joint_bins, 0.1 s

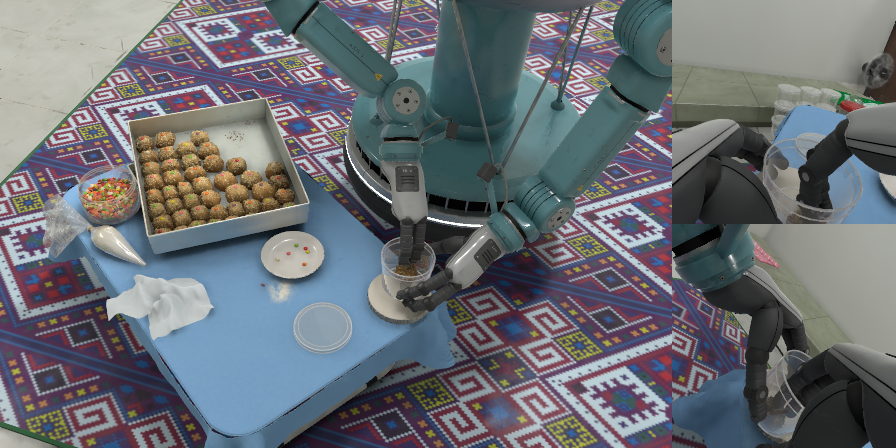R joints 33 19 -85 75 -44 -49 97, 364 -42 51, 9 3 -100, 95 30 9, 38, tips 15 20 124, 21 73 125, 4 74 126. L joints 35 2 -67 27 22 31 62, 412 -21 40, -2 -79 -62, -100 3 0, 75, tips 15 -2 125, 21 -93 126, 4 -92 125. Torso joints 23. Camera 1102 39 851, -67 -18 -72, -28 96 2

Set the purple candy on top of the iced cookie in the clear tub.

128 128 128 128 128 128 128 101 128 128 128 128 128 128 128 128 128 128 128 128 128 128 128 128 209 128 127 128 128 128 128 128 128 128 128
